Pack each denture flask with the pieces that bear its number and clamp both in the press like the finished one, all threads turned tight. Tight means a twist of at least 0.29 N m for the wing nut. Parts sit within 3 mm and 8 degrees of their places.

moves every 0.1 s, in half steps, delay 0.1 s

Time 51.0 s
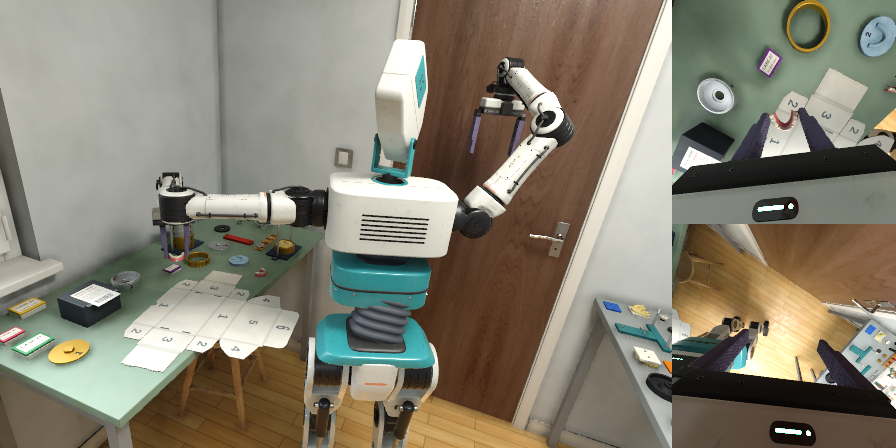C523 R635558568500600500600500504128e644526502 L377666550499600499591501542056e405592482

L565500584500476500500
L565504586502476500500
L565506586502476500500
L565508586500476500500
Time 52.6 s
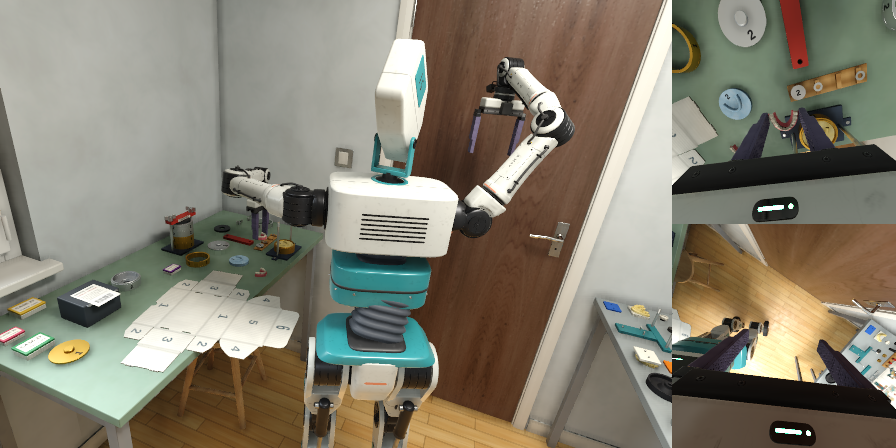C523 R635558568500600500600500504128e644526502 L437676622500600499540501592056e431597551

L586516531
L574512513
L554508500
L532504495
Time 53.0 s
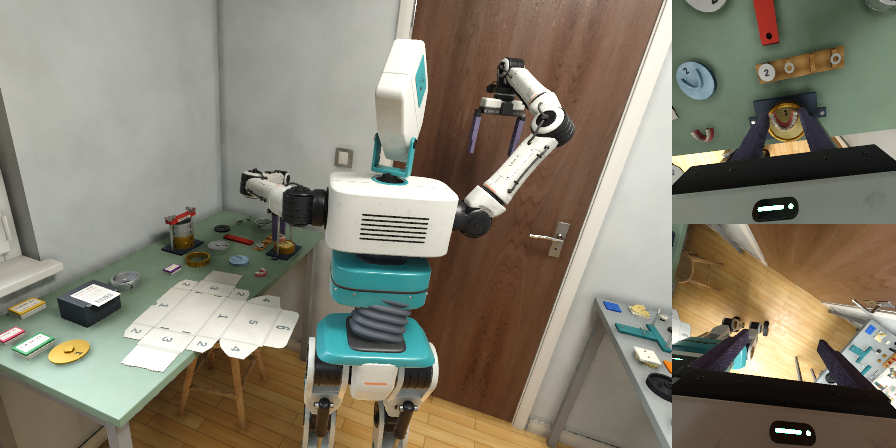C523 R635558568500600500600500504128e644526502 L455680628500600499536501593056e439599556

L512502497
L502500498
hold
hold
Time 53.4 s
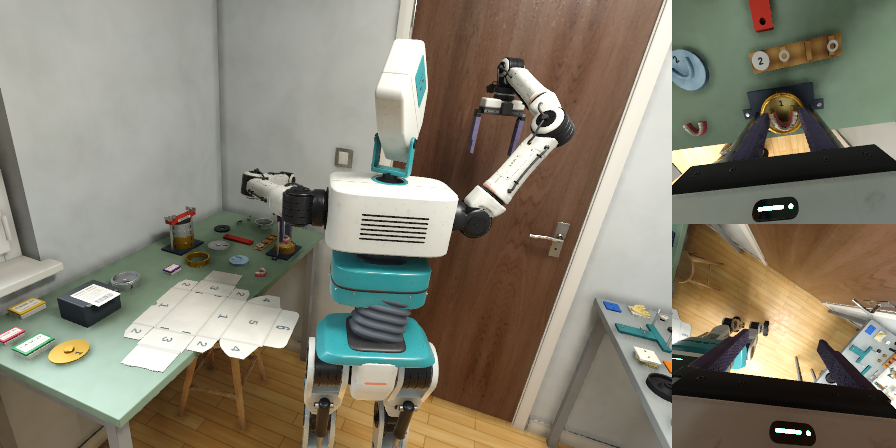C523 R635558568500600500600500504128e644526502 L458680627500600500536500593056e439599556

hold
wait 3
L496510500
L492520499500502500500
L494522499
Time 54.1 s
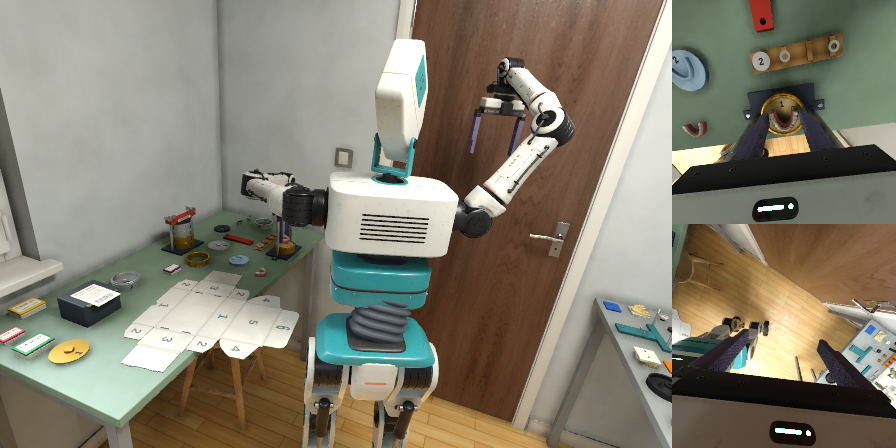C523 R635558568500600500600500504128e644526502 L457682627500600499537500593056e439600556

L496518500e502502502
L498510502
hold
hold
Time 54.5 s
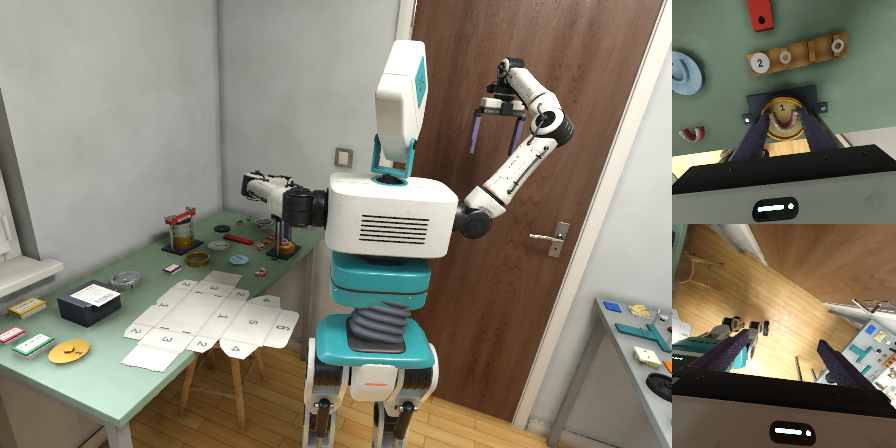C523 R635558568500600500600500504128e643527502 L456684627500600499537500593056e439600556

hold
L498500500500500500510
L498500500500500500505
hold
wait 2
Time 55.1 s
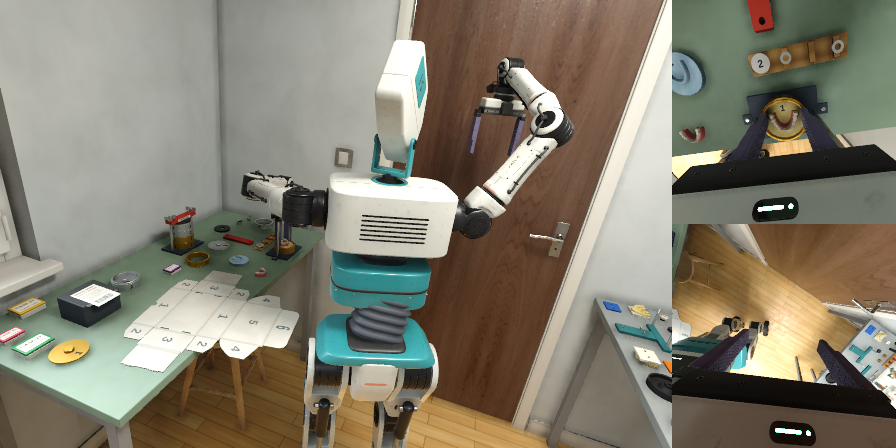C523 R635558568500600500600500504128e643527502 L456684627501600499537500593061e439600556

hold
L500490500500504500500
L500468500500508500500
L476460496502518500500
L433470489500534500500
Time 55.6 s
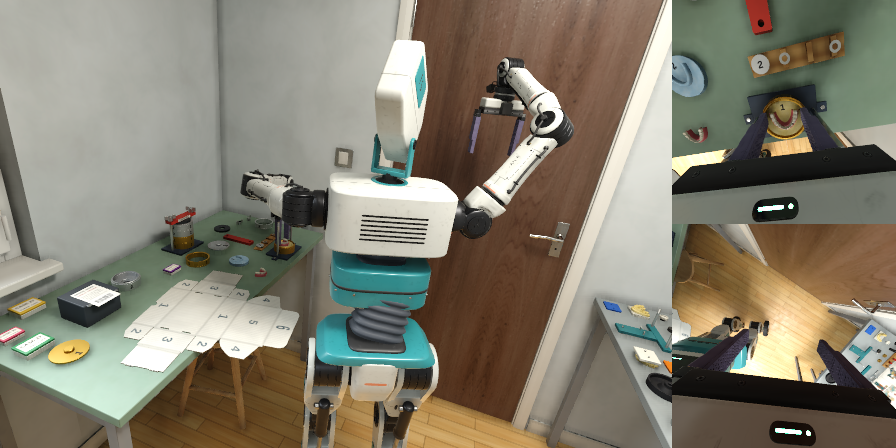C523 R635558568500600500600500504128e643527502 L454679627500600500544500590061e437598555

L402486484500544500500
L397494480500546500500
L401500476500548500500e467494471
L403502474500550500500
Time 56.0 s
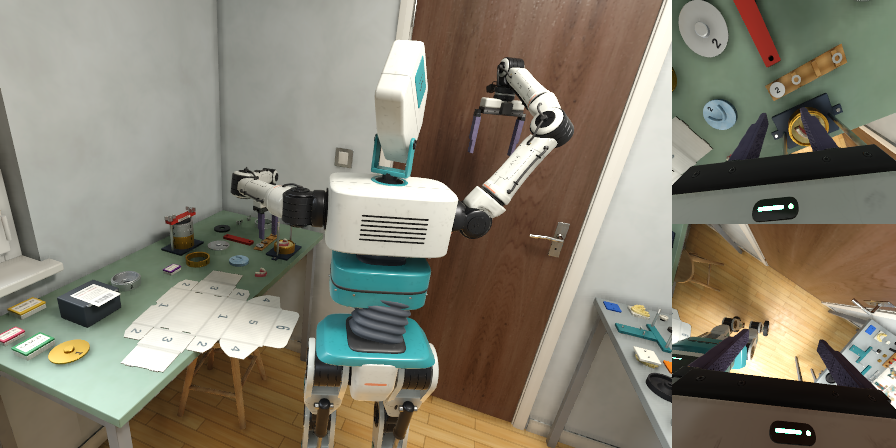C523 R635558568500600500600500504128e644526502 L432677623500600500572500570061e429597549

L405504474500548500500
L404508470500548502500
L406508465500550502500
L408508463500548502500
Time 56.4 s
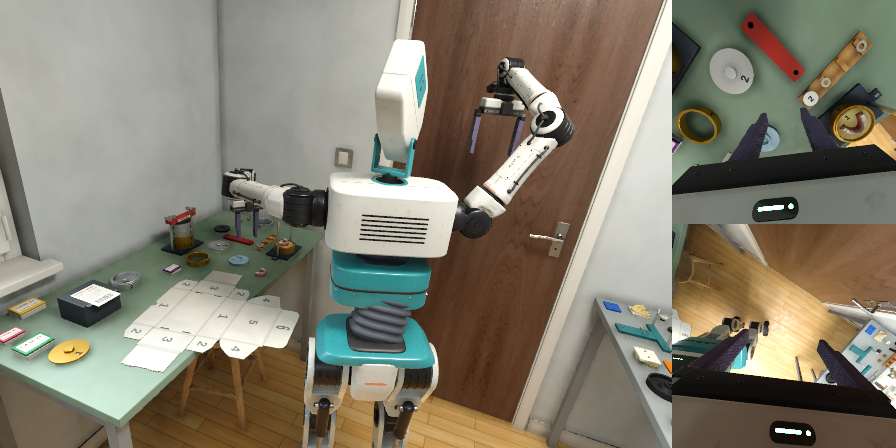C523 R635558568500600500600500504128e644526502 L411678616500600500592500539061e423598543

L409508459500548500500
L413508455500550500500
L414508449500550500500
L418510444500548502500e477498468
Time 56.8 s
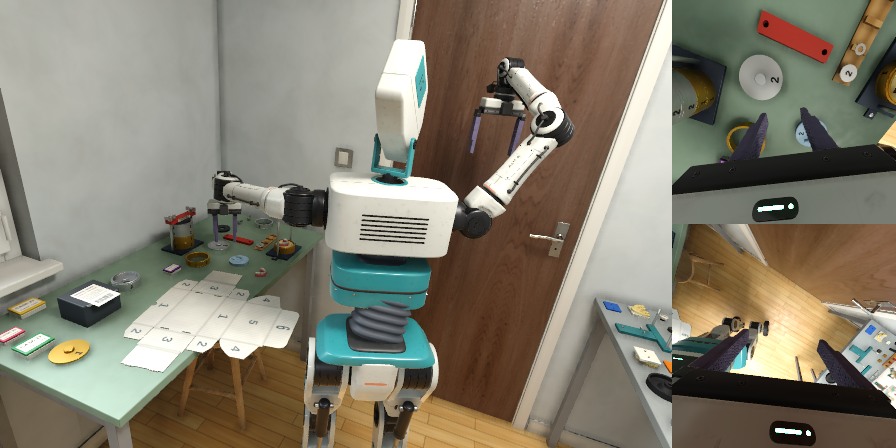C523 R635558568500600500600500504128e644526502 L392680606501600500600499503061e419600537

L427510439500546502500e474492458
L441506438500544500500e471496455
L458504442500536500500
L473502455500526500500
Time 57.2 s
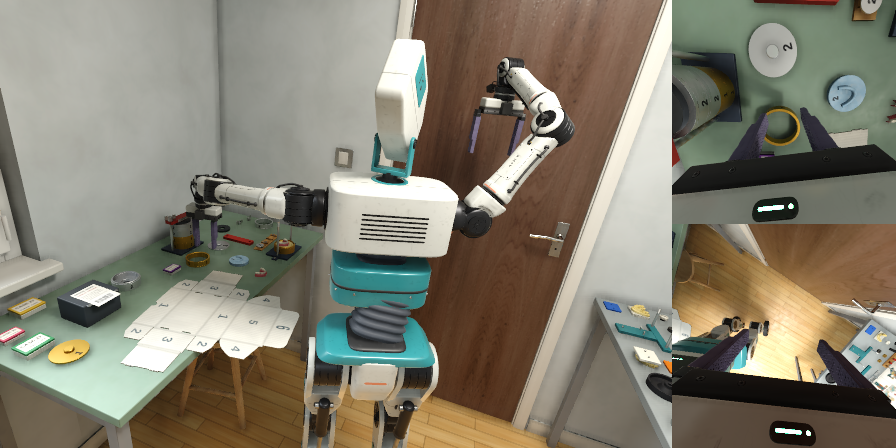C523 R635558568500600500600500503128e644527502 L379682594500600500596500474061e413599528

L487500471500516500500
L497500488
hold
hold
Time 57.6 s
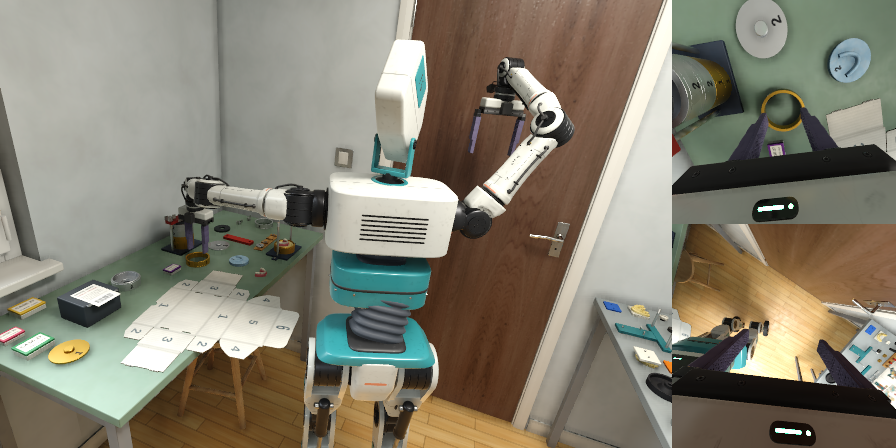C523 R635558568500600500600500504128e644526502 L377682589500600500593500464061e411598524

hold
L500500500
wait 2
L498506500500500500540
L498512498500500500540
L498514498500500500540
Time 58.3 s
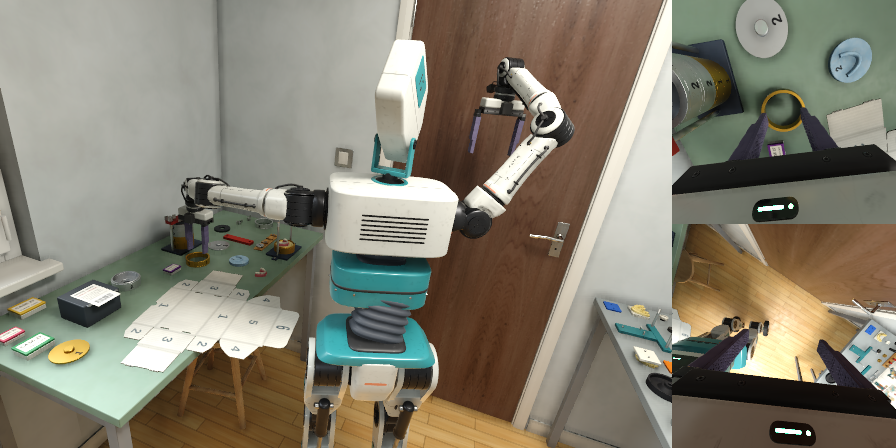C523 R635558568500600500600500504128e644526502 L376683589500600500593500464061e411599524

L498516498500500500540
L498518500500500500540
L498518500500500502523
L500520500
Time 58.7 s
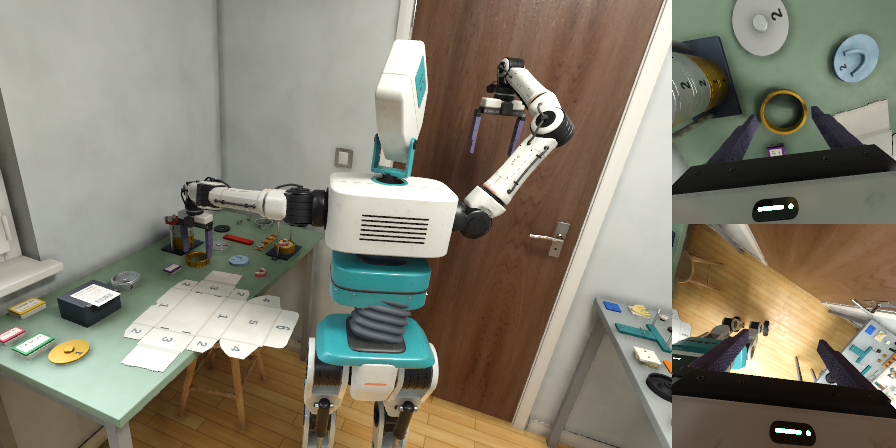C523 R635558568500600500600500504128e644526502 L376687589500600500593500464103e412601525

L500520500
L500522500
L500524500
L500514500
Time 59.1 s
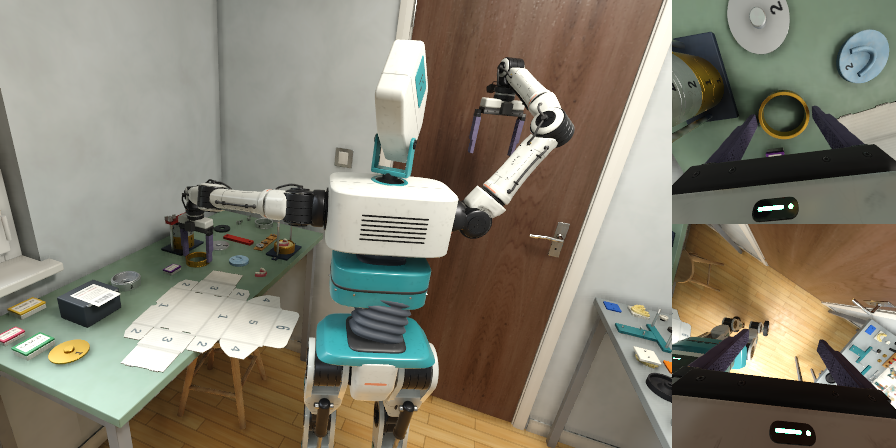C523 R635558568500600500600500504128e644526502 L376692589500600500593500464103e413603526

hold
L500500500
hold
L500500500500500500484
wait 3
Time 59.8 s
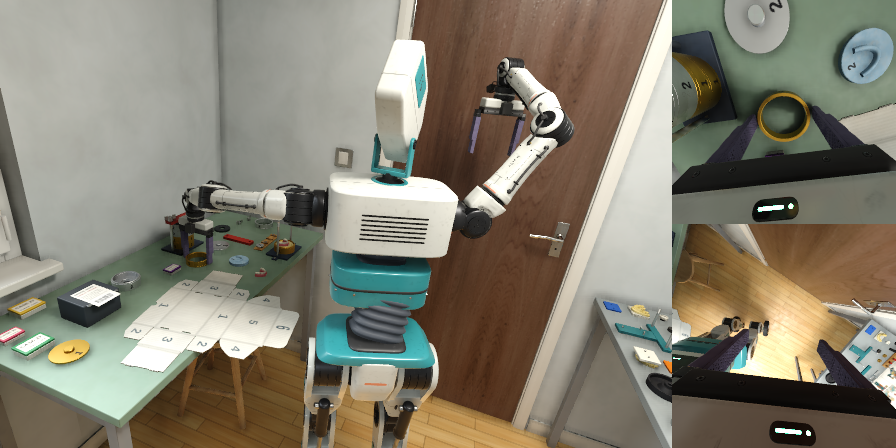C523 R635558568500600500600500504128e644526502 L376692588500600500593500464102e413603526

hold
hold
L500496500
L500480500500500500494
L502458502
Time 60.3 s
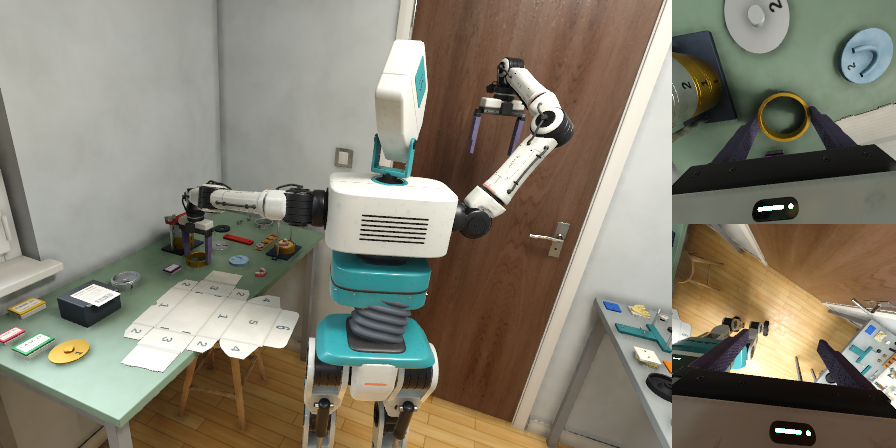C523 R635558568500600500600500504128e644526502 L376691589499600500593501464091e412602526

L513434507
L528422515
L549430527500498500500
L570446539e501476514
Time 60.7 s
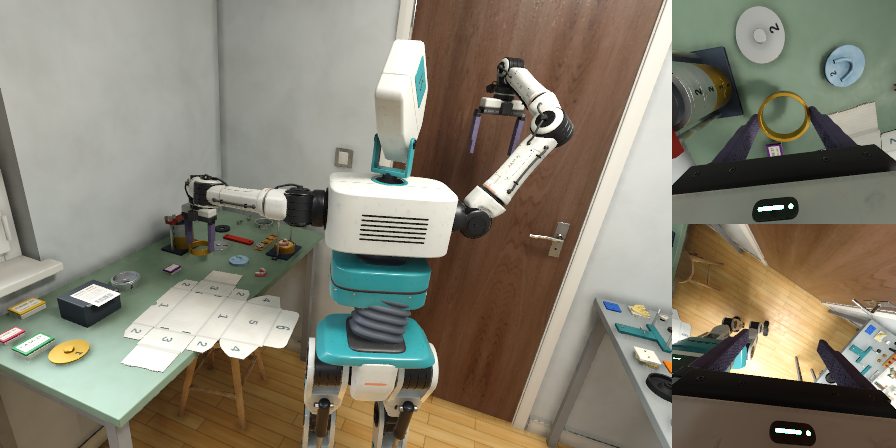C523 R635558568500600500600500504128e644526502 L382676592499600500594501465091e410597523

L581462548500498498500e509482527
L584474554500498498500e517490532
L584486556500498500500e520494542
L584494558500498500500
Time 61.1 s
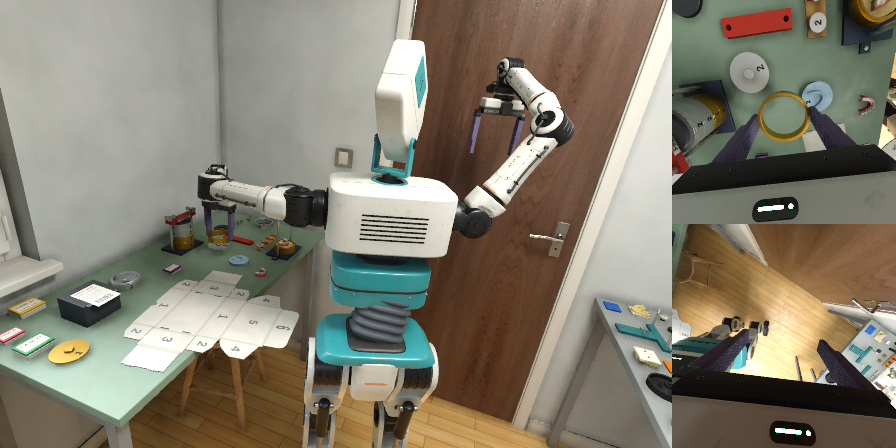C523 R635558568500600500600500503128e644526502 L400670603499600500594501467091e414594530

L584498558
L584500558500498500500
L582506556
L584508556502498500500
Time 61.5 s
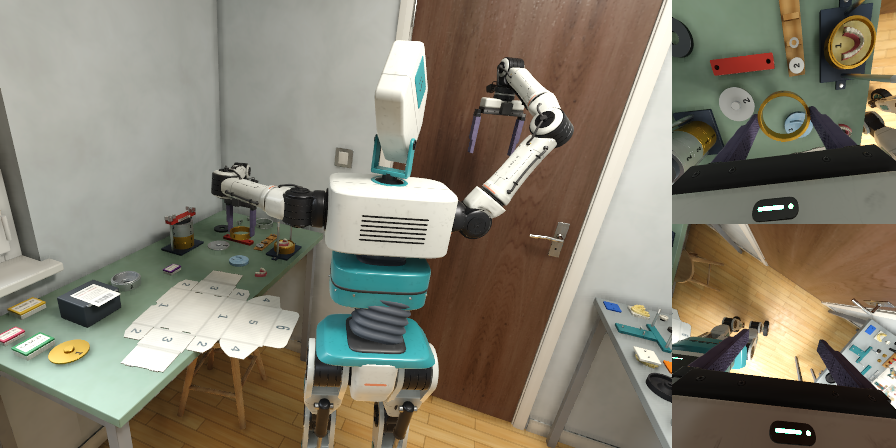C523 R635558568500600500600500504128e643527503 L421671618499600500595501468091e422595542

L586510553
L588512549500498500500
L592514539500498500500e548504541
L593514529e542502534
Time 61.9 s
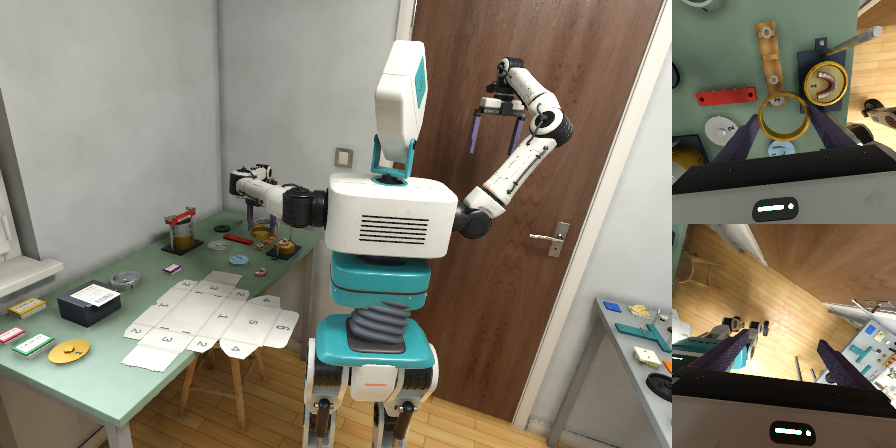C523 R635558568500600500600500504128e643527502 L438674626499600500595501470091e433597552

L590510513e529502523
L582510498
L561506492
L543502490
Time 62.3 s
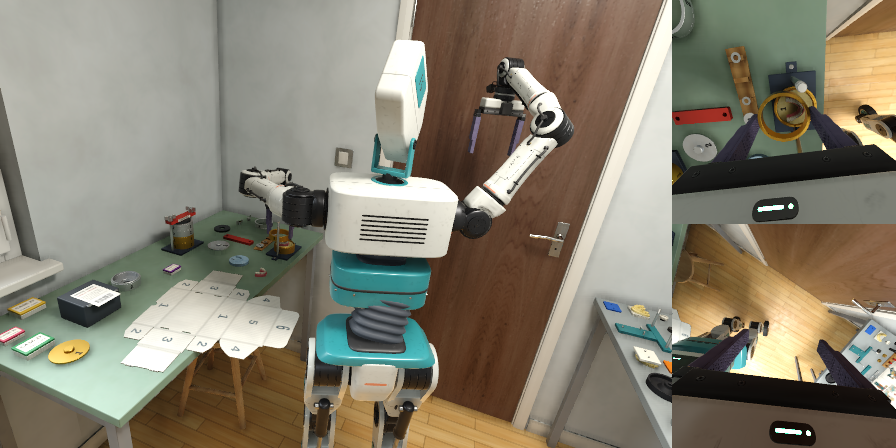C523 R635558568500600500600500504128e643527502 L457677627499600500595501470091e437598555

L521500492
hold
L500498500
hold
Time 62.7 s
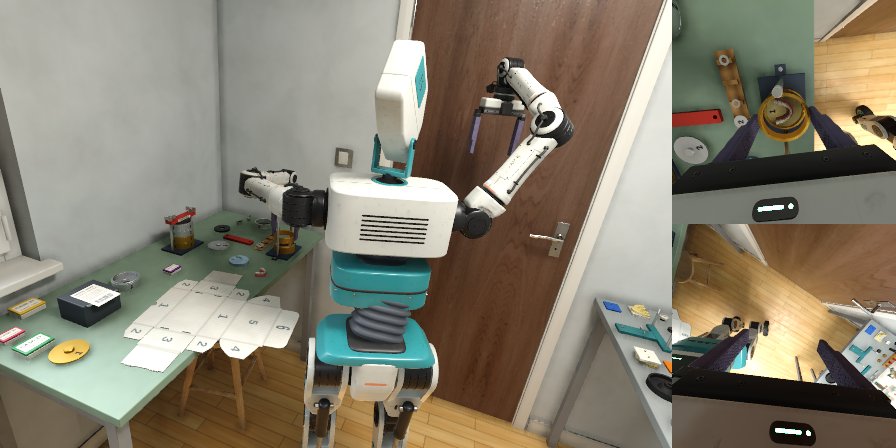C523 R635558568500600500600500504128e643527502 L458677627500600500595500469091e437598555

hold
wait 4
L500512500
L498526498
L498528498500498500500
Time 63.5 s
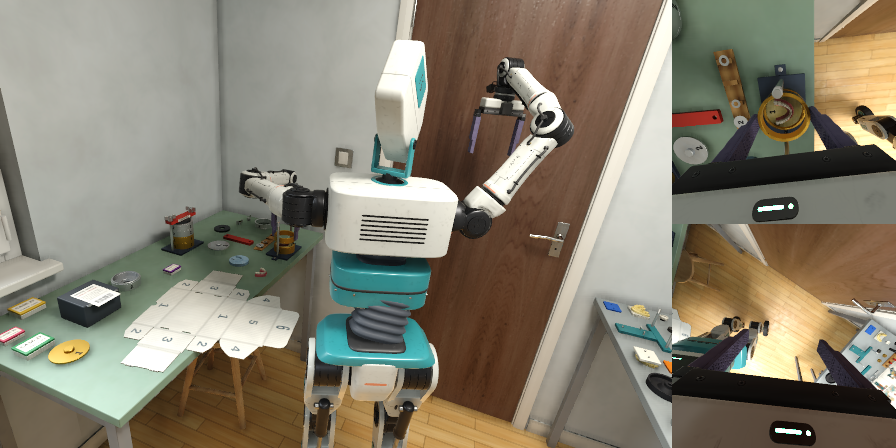C523 R635558568500600500600500504128e643527502 L458679627500600500595500469091e438599555

L500520500
L502510500
hold
hold
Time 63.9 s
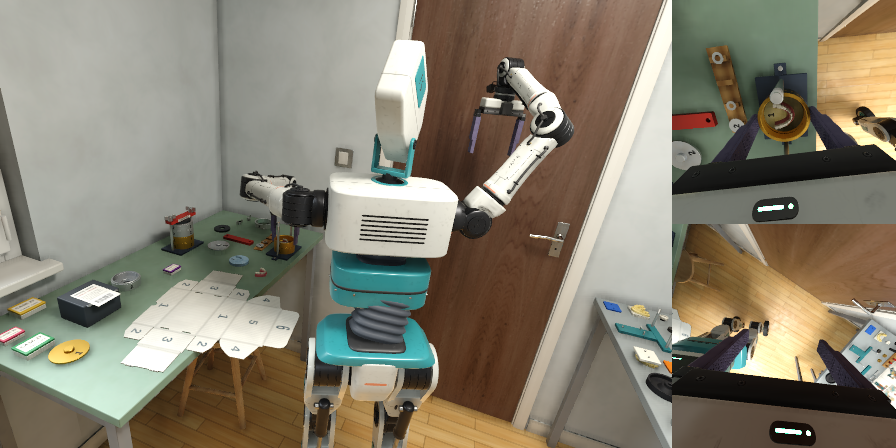C523 R635558568500600500600500504128e643527502 L458683626500600500595500470091e438601556

L500500500500500500512
hold
hold
hold
hold
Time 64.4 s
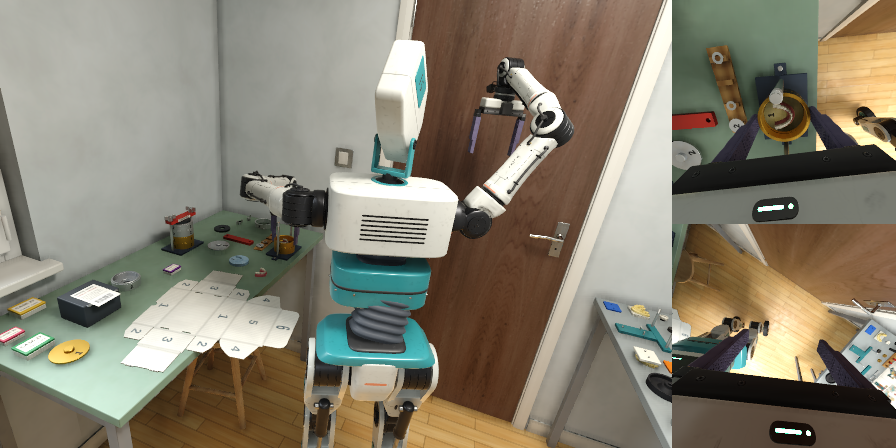C523 R635558568500600500600500504128e643527502 L458683626499600500595501470103e438601556

hold
L500488500
L500466500
L515446486
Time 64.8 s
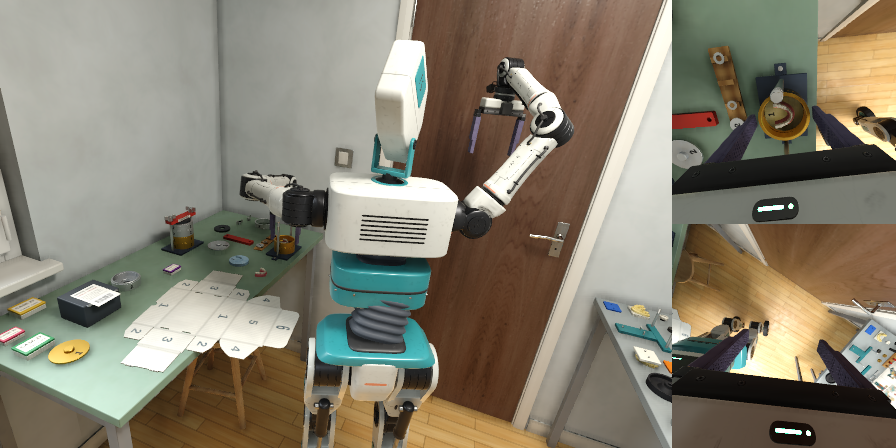C523 R635558568500600500600500504128e643527502 L458680627499600500596501470103e437599555

L540436460e472464483
L528442439500502500500e454462467
L484458427
L444478423
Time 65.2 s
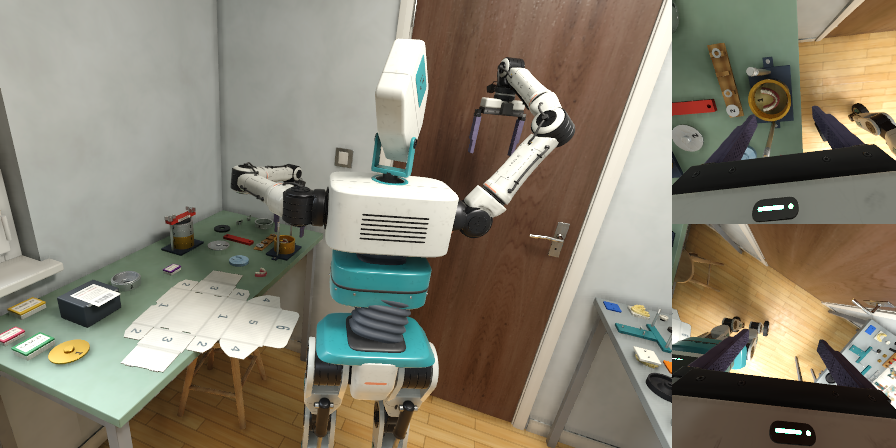C523 R636558568500600500600500503128e644526502 L462668615499600501595501469103e428593548

L423492432
L413506437
L411512441
L410516443
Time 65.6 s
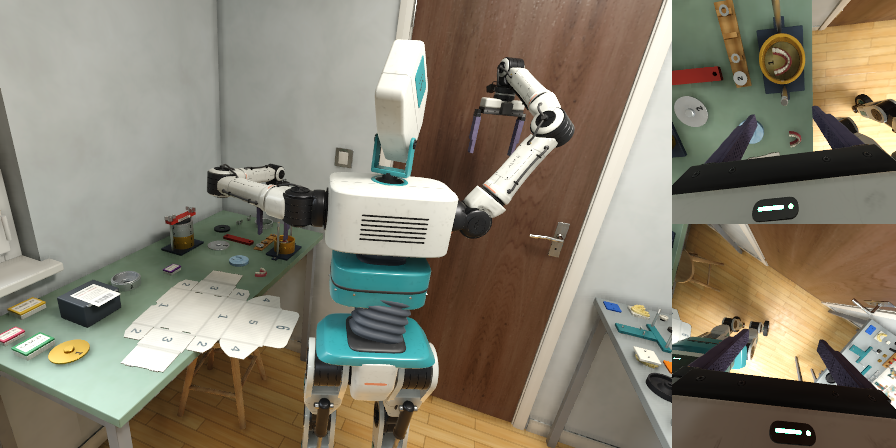C523 R635558568500600500600500504128e644526502 L441668599500600501595501469103e415593531

L410520445
L412522443
L414524443
L416524442498502500500
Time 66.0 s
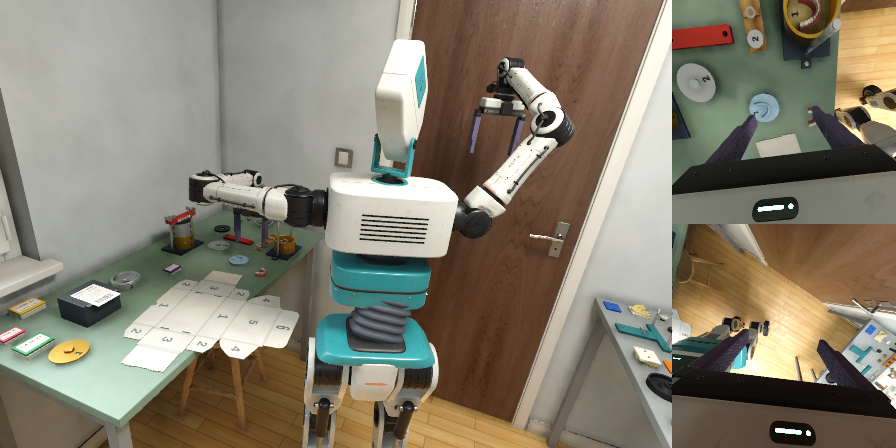C523 R635558568500600500600500504128e644526502 L422673586500600500595500469103e408594515

L416526442
L420526442500500500500
L426524443
L441518450
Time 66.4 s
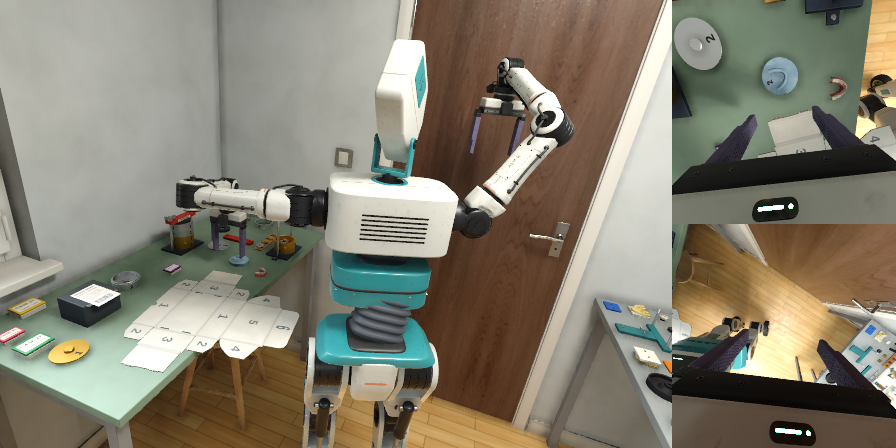C523 R635558568500600500600500504128e644526502 L405678574500600500595500469103e405594502

L456510462
L473504477
L489502491
L498500498
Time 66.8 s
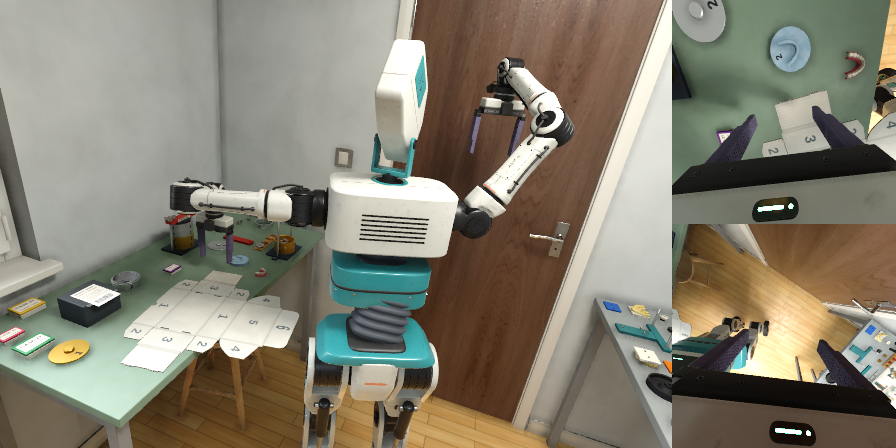C523 R635558568500600500600500504128e644526502 L400679569500600500595500469103e404593497

hold
hold
B497500497
B486500488
B471501475
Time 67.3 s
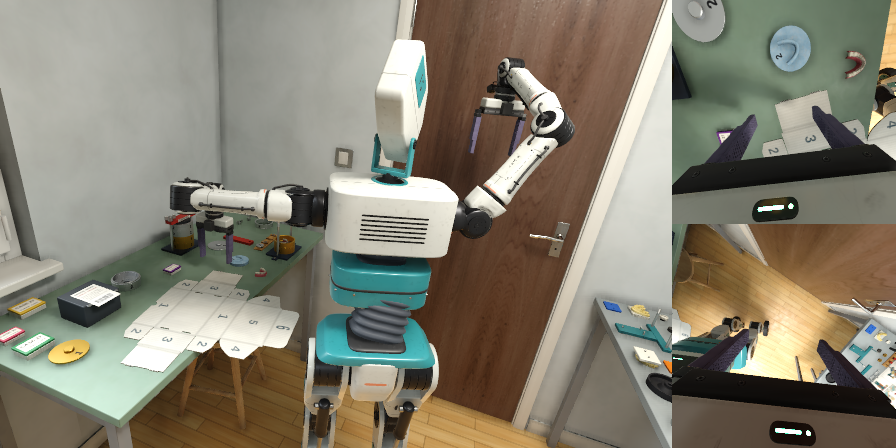C523 R636559565500600500600500502128e644526499 L401680570500600500595500467103e404593496

L502496498 B457501464
R503496490 B448502457
L502498500 B443502453
B443503452
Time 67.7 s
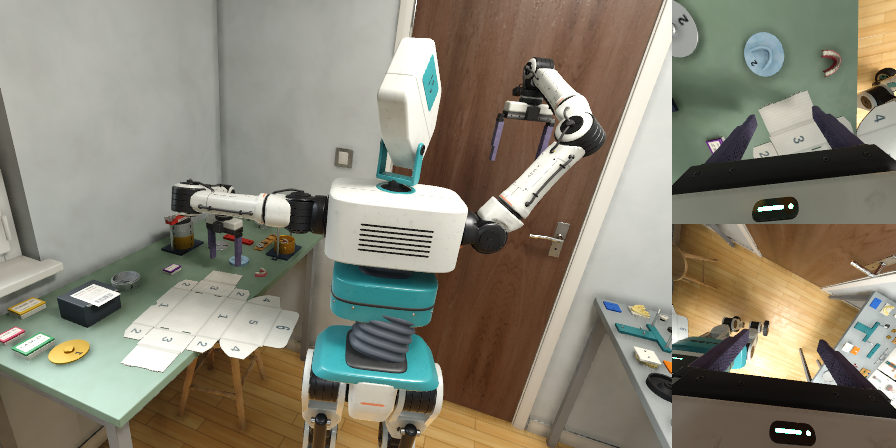C523 R646558530500600500599500489128e645526464 L413679565500600500590500456103e407594492

R498500500 B448502456
B458502464
B470501474
L498504502 B485500486
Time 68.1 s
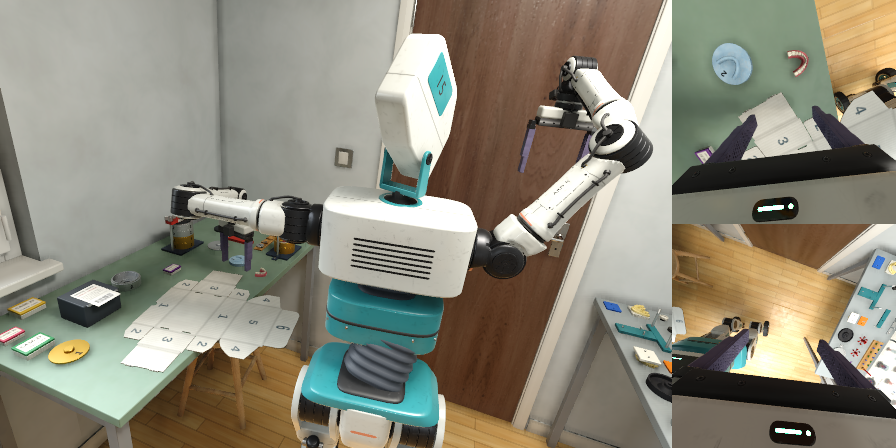C523 R650558498500600501598500478128e642527433 L423679559500600500584500446103e409594488

R499502508 B492500502
B485500521
L498502498 B470499539
L493498491 B458498551
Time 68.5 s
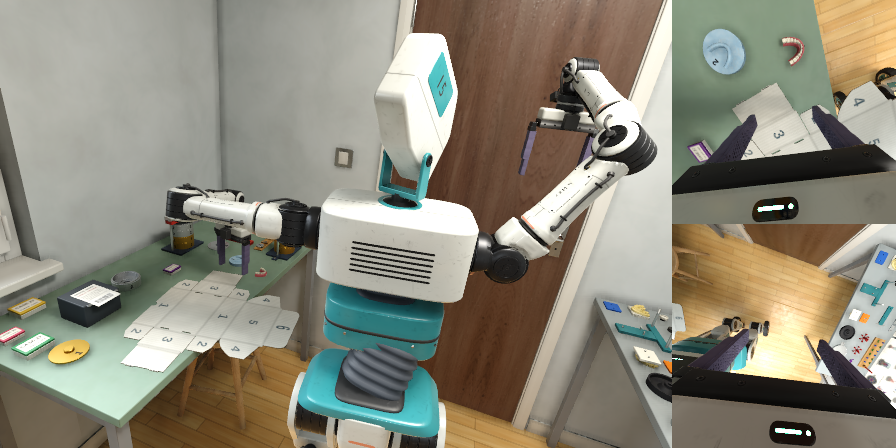C523 R644558498500600500599500486128e640526432 L412680541499600499588500452103e405594474

R497496490 B454498555
R500500500 B458498550
B468499538
R502502504 L502500504 B484499519
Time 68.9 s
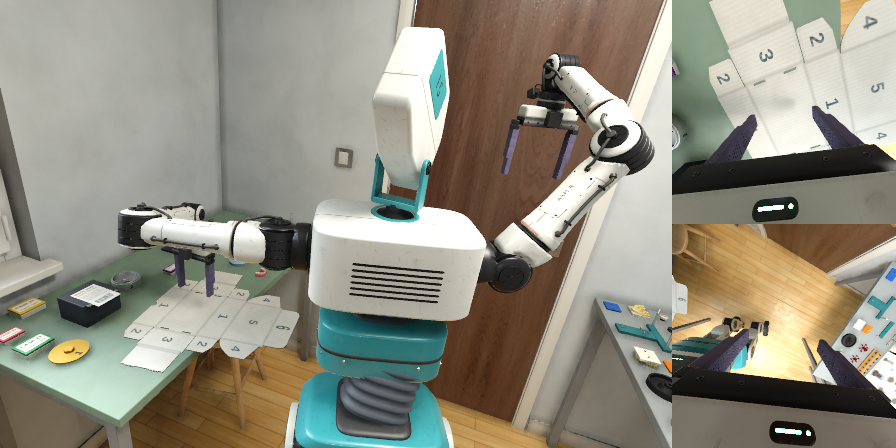C523 R632558495500600500600500498128e637526429 L397679508500600500593500464103e398593435

L503500506
R505504506
hold
hold
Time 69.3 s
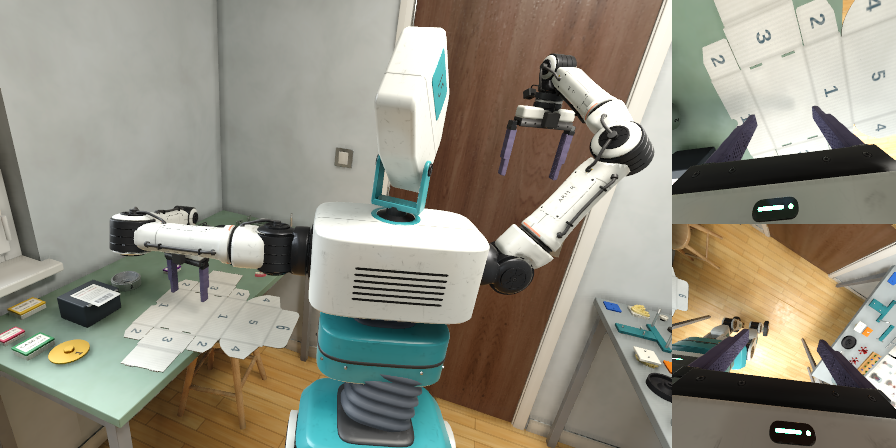C523 R632559495500600500600500499128e638526429 L397680507500600500593500464103e398593434

hold
hold
R500500502
hold
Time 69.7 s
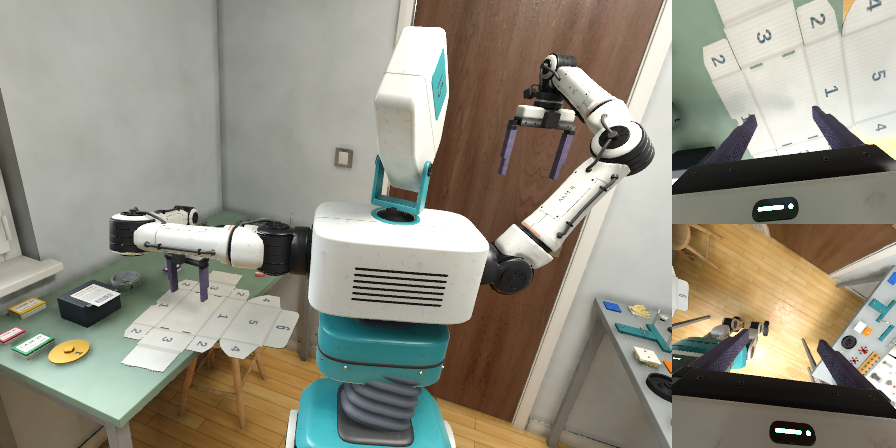C523 R632558495500600500600500499128e638526429 L397679507500600500594500465103e398593434

hold
hold
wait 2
L480496484
L460490464
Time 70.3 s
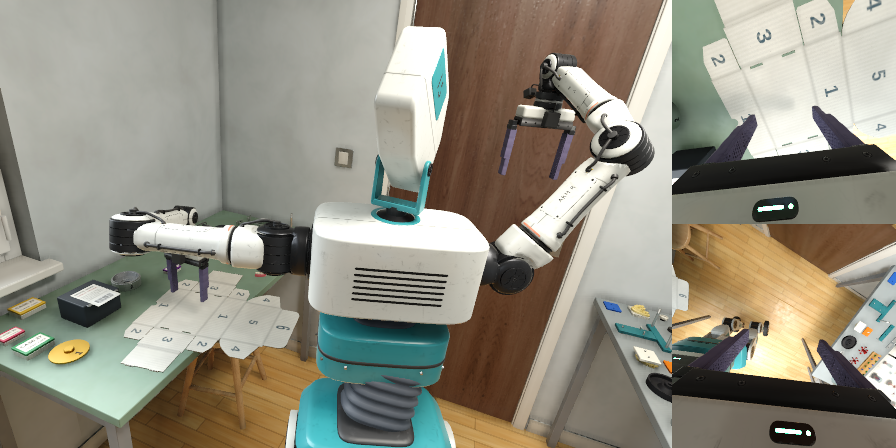C523 R632558495500600500600500499128e638526429 L397679506500600500593500464103e398593433

L444484447
L433480439
L427474435
L427470433
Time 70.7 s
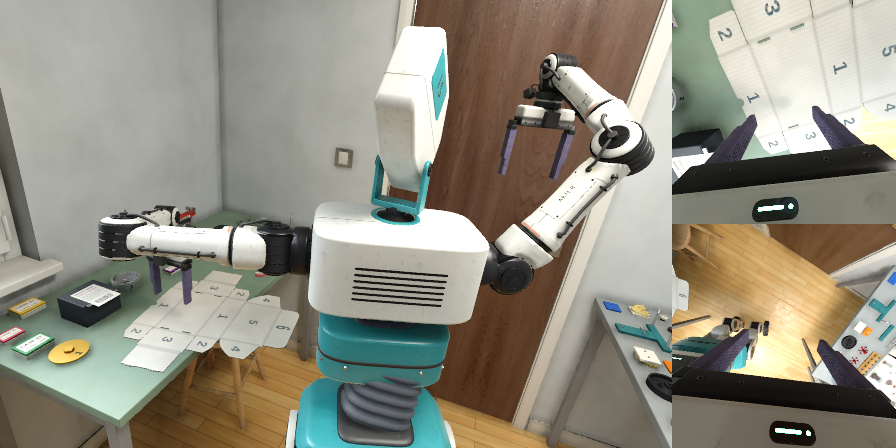C523 R632558495500600500600500499128e638526429 L381675493500600500593500465103e398591421

L427470435
L425470433
L425472433
L425478433e503502474
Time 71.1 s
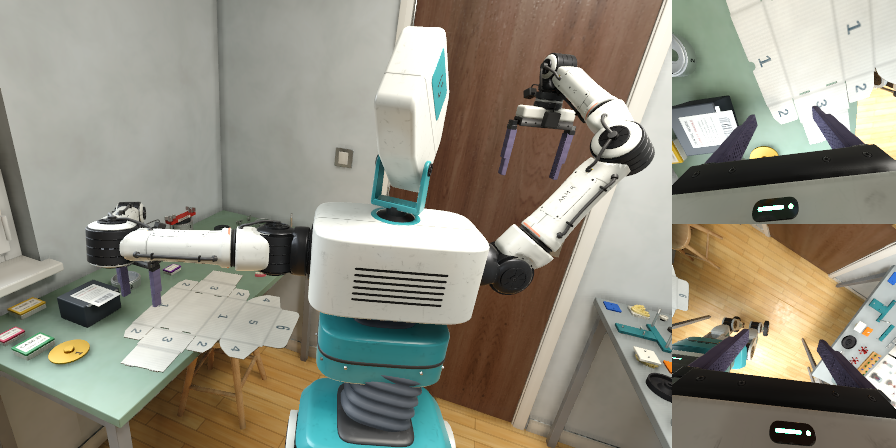C523 R632558495500600500600500499128e638526429 L367669480500600500593500464103e399589412

L425486433
L425494431500500500500
L425508431
L425522435
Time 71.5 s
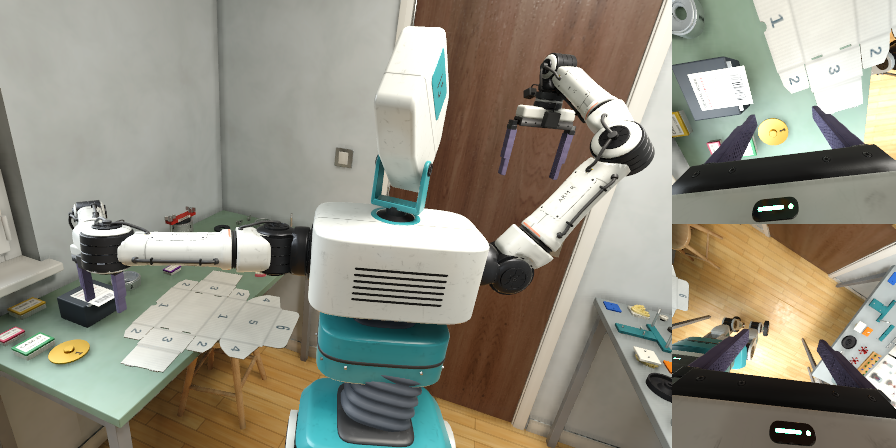C523 R632558495500600500600500499128e638526429 L351666465501600500593500464103e400590409

L436538444
L449550455
L465548469
L478536484
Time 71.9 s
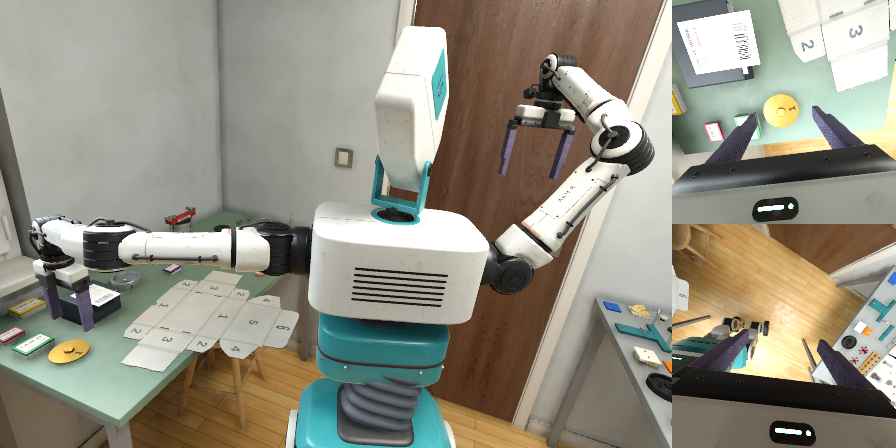C523 R632558495500600500600500499128e638526429 L337676453501600500593499464103e399591413

L491520493
L498506498
hold
hold
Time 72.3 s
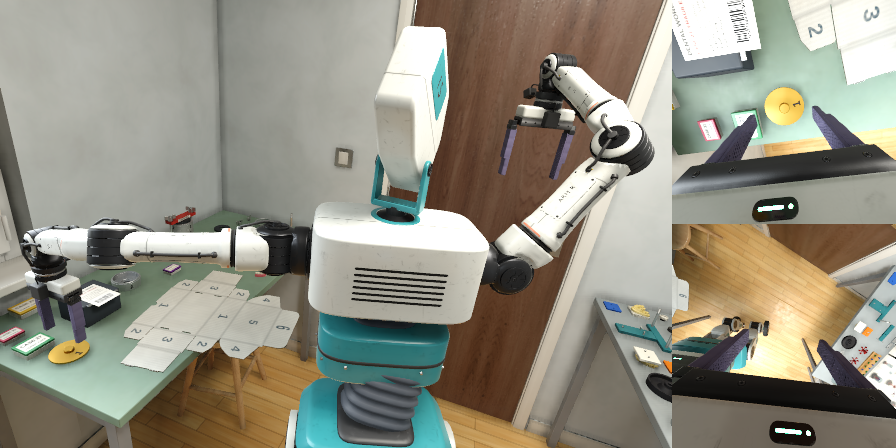C523 R632558495500600500600500499128e638526429 L336679452500600500593500464103e398592415

L500500500500502500500
hold
hold
hold
L500508500500500500460
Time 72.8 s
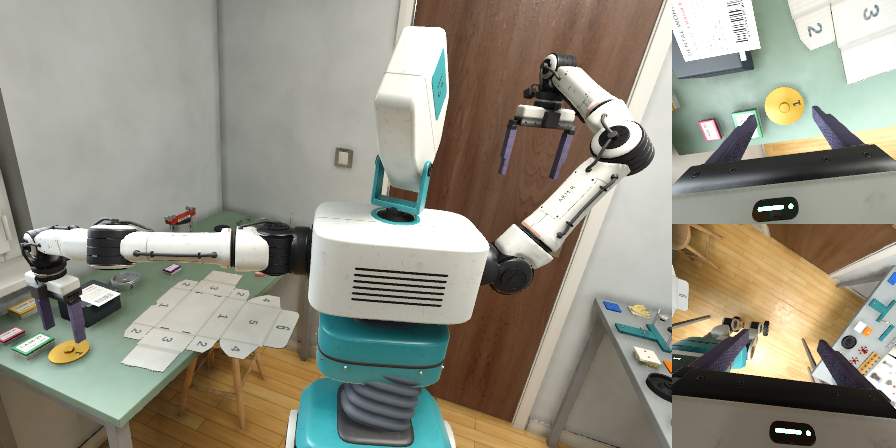C523 R632558495500600500600500499128e638526429 L336679452500600500593500464103e398592415

L502516500500500500460
L502522500500500500460
L502526500
L500526500500498500460
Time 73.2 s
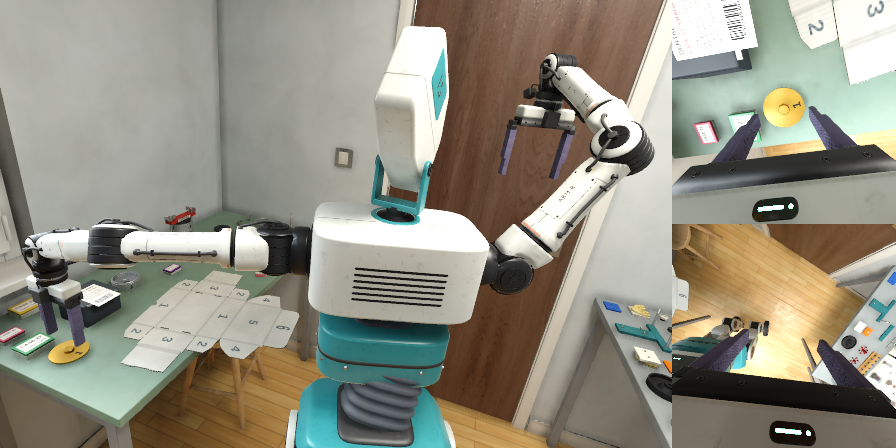C523 R632558495500600500600500499128e638526429 L336684451500600500593500464063e398592416

L500528500500500500466
L500526500
L500524500
L500524500
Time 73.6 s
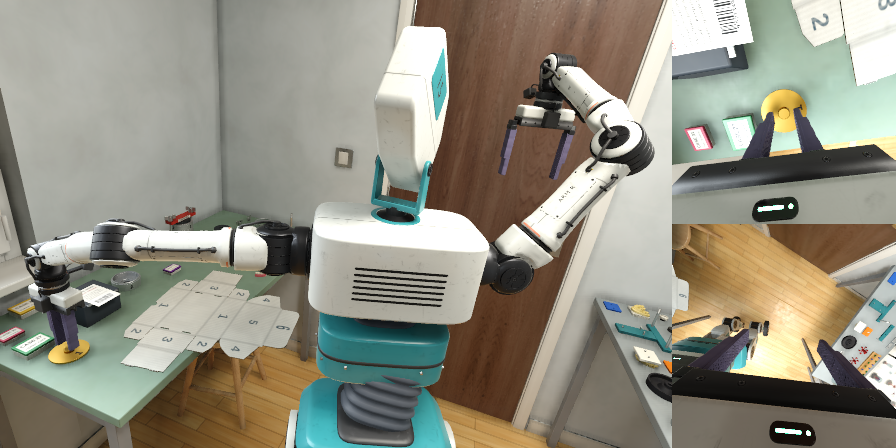C523 R632558495500600500600500499128e638526429 L336690451500600500593500464035e398593419

L500522500
L500514500
hold
hold
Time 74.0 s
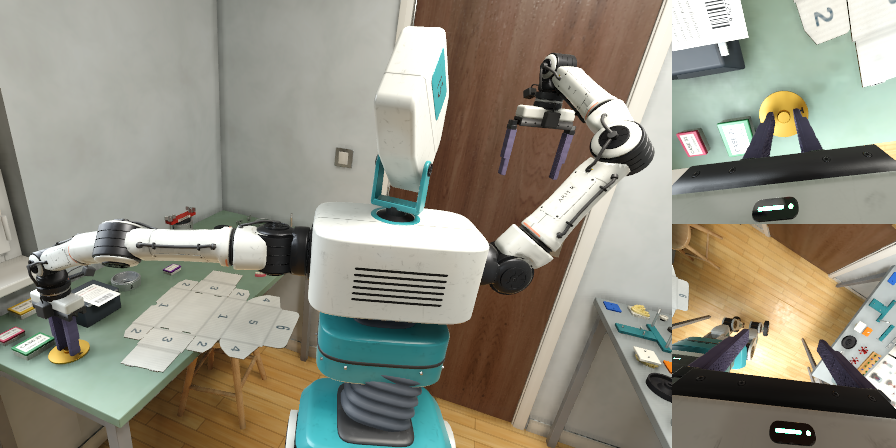C523 R632558495500600500600500499128e638526429 L336692451500600500593500464035e398594422

hold
L500500500500500500484
hold
hold
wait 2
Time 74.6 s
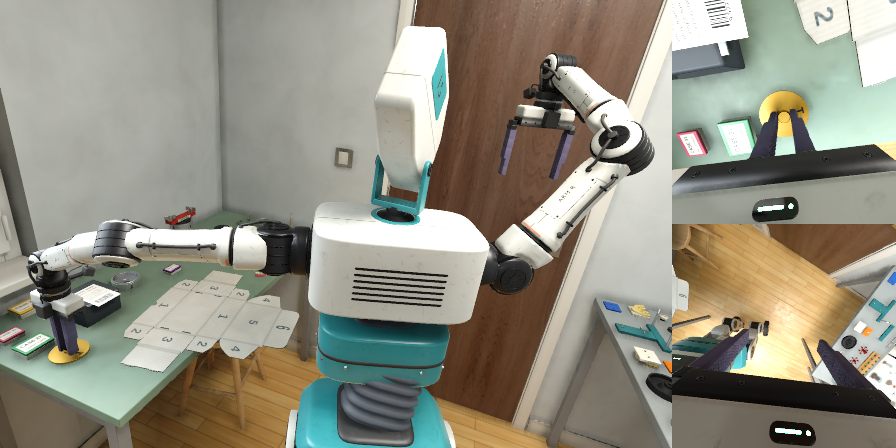C523 R632558495500600500600500499128e638526429 L336692451500600500593500464023e398594422

hold
L500490500500500500494
L500472500
L510452503500496500500
L525432505500492500500
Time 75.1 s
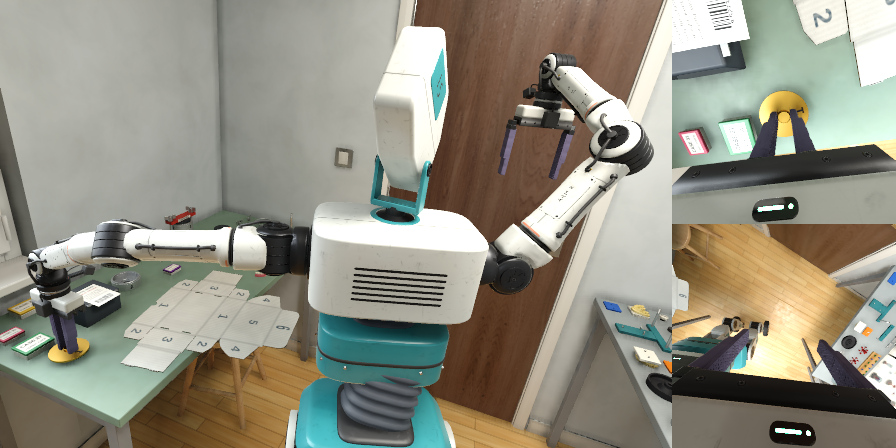C523 R632558495500600500600500499128e638526429 L336689452500600500593500464023e398593417

L545430509500490500500e511486431
L566440517502488500500
L579454528502486500500
L586466533500488498500
